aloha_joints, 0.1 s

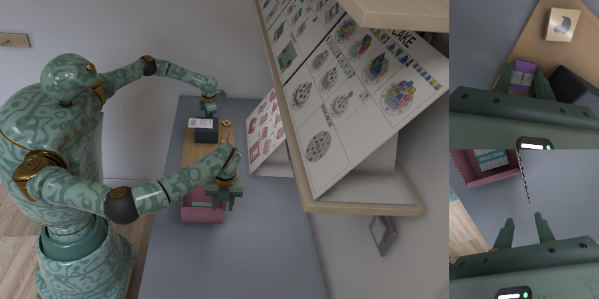R joints 115 31 -92 67 140 -117 -13, 627 -219 192, 1 6 -100, 100 -2 1, 40. L joints 109 61 -114 69 123 -83 49, 568 505 23, 5 1 -100, 32 -95 0, 39. Torso joints 224. Base. Camera 584 -935 993, 4 78 -62, 100 0 6
[1.908, 1.064, -1.997, 1.200, 2.145, -1.456, 0.848, 0.36, 2.011, 0.543, -1.614, 1.173, 2.438, -2.036, -0.233, 0.36, 0.224, 0.000, 0.000, 0.000]

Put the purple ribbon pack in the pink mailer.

[1.965, 1.082, -1.991, 1.230, 2.166, -1.531, 0.888, 0.31, 2.013, 0.546, -1.614, 1.177, 2.439, -2.036, -0.232, 0.36, 0.224, 0.000, 0.000, 0.000]
